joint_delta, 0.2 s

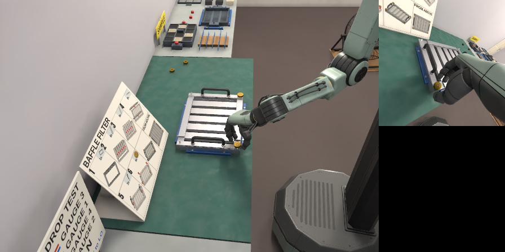R joints -47 6 88 -38 -91 84, 481 246 65, 2 -2 -100, 78 -62 3, 40, tips 19 24 149, 31 83 150, 8 83 150, -13 48 80. Torso joints 811. Base. Camera 375 1149 976, 23 -70 -67, -96 -26 -6

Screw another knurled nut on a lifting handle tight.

R502494503501513495495t500502500i500498500m500498500r500500500 B500500500
